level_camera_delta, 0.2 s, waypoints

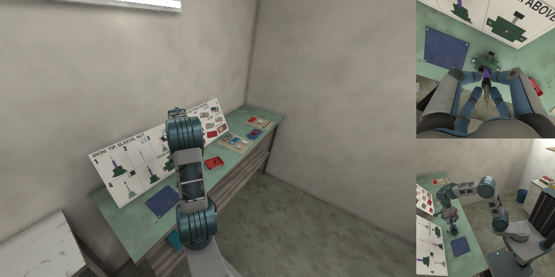R -136 585 637, 1 100 0, 90 0 44, 30, tips 0 -24 158, 25 0 157, 0 24 157, -24 0 157. Base. Camera 734, 0 56 83, 100 0 0

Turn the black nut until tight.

R500500500500445500501t500500500i499500500m500500500r500500500 B500500500
